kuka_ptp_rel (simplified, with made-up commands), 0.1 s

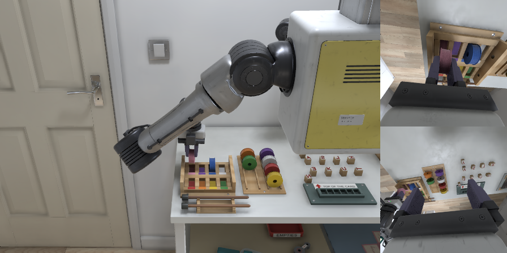R joints 75 9 -75 82 -107 100 -110, 541 32 329, 0 0 -100, 0 -100 0, 94. L joints 3 51 -23 110 47 -89 26, 376 372 102, 0 0 -100, -8 -100 0, 20. Torso joints 587. Base. Camera -732 363 824, 87 1 -49, 1 -100 -1

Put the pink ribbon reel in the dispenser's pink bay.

L: PTP_REL {A1 0.01, A2 -0.10, A3 -0.02, A4 -0.14, A5 -0.14, A6 0.04, A7 0.26}
L: GRIP(11.8)
